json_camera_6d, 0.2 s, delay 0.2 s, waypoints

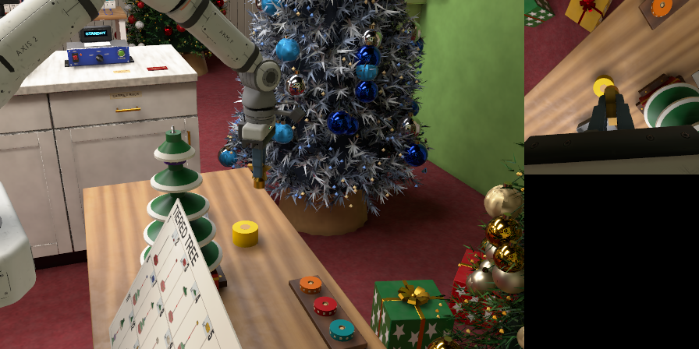R -7 -9 1229, -1 91 41, -27 39 -88, 12. Camera 1429, 0 -91 -41
{"arm": {"position": [-0.007, -0.009, 1.229], "rotation": [0.962, 0.121, -0.244, -0.273, 0.390, -0.880], "gripper": 0.012}}

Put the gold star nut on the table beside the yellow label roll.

{"arm": {"position": [0.031, 0.057, 1.296], "rotation": [0.912, 0.177, -0.369, -0.409, 0.370, -0.834], "gripper": 0.000}}
